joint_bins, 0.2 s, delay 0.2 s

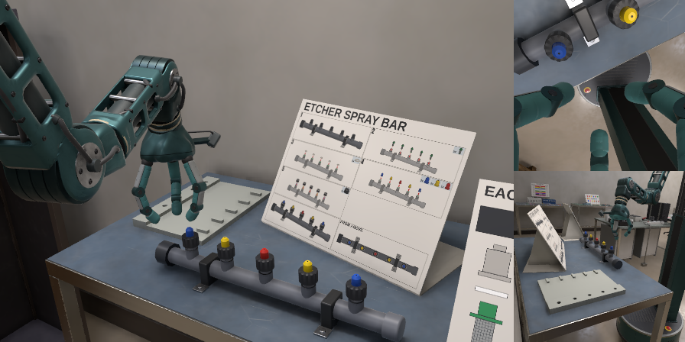R joints -44 19 88 8 -83 162, 378 291 162, -11 -22 -97, -45 -86 24, 54, tips 0 -35 153, 31 18 153, -30 17 153. Torso joints 834. Base. Camera 120 -509 556, 44 82 -37, 87 -49 -6

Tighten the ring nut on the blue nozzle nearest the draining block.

done
